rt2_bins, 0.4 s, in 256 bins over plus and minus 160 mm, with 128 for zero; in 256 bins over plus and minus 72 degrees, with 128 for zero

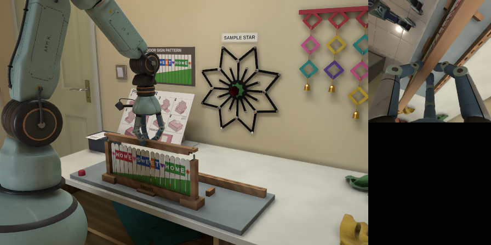R 331 -32 202, -1 -2 -100, 99 13 -1, 20, tips 0 -23 146, 13 9 144, -13 9 144. Base. Camera -364 -849 522, 71 66 -24, 68 -73 -2

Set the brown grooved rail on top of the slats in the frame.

0 128 128 124 128 128 128 246 128 128 128 128 128 128 128 128 128 128 128 128
